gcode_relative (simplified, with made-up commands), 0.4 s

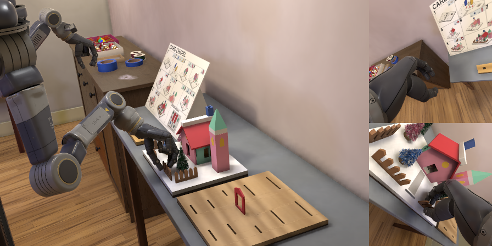R 431 -163 33, 3 -42 -91, 100 2 2, 13, tips 16 33 125, 24 61 126, 7 61 125, -10 41 57, -22 41 52. L 333 471 223, 0 1 -100, -91 -42 0, 28, tips 15 -25 124, 24 -68 125, 6 -68 125, -10 -40 66, -21 -39 59. Base. Camera 136 -1258 635, 30 87 -39, 93 -36 -9

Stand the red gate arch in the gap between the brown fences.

T1 G91 G1 X-0.5 Y0.7 Z1.6 A0.0 B0.0 C0.0 S14.8
T1 M100 (ring) -0.6 0.5 4.2
T1 M100 (little) -0.7 0.3 1.4
T2 G91 G1 X0.0 Y0.0 Z0.0 A0.0 B0.0 C0.0 S27.5
